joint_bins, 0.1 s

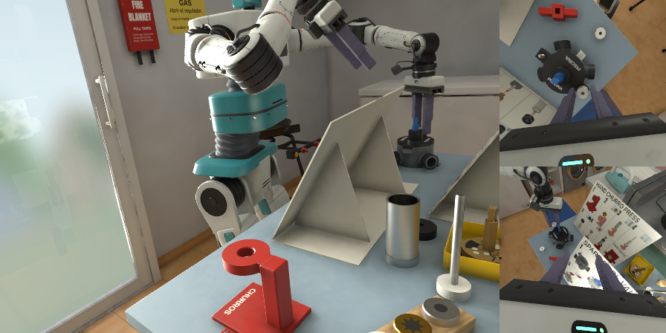R joints 76 43 -44 137 -104 100 50, 415 -106 333, 54 33 -78, 53 -85 0, 64. L joints 91 32 -102 77 -87 79 -99, 545 191 95, 0 0 -100, -59 81 0, 37. Torso joints 388. Base. Camera 564 -1017 386, -46 84 -31, 89 44 -12

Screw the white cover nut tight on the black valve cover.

128 128 128 128 128 128 128 128 128 128 127 128 128 128 170 74 128 128 128 128
